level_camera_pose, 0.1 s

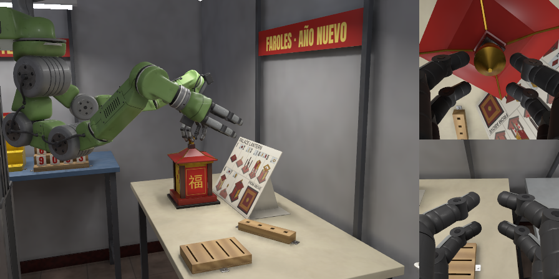R 58 141 1038, 81 50 30, 35 0 -94, 18, tips 18 -17 147, 18 17 146, -18 17 146, -18 -17 147. L -73 283 1740, 0 100 0, 65 0 76, 41, tips 18 29 147, 18 -28 147, -18 -28 146, -18 28 146. Base. Camera 576, 0 17 99, 100 2 0
R514535509581550530535500406018t500500500i500500500m500500500r500500500 L482571685500600500565500576041t500500500i500500500m500500500r500500500 B500500500

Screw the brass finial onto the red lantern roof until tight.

Rm500499500 L482571687499600500525500597041t500499500
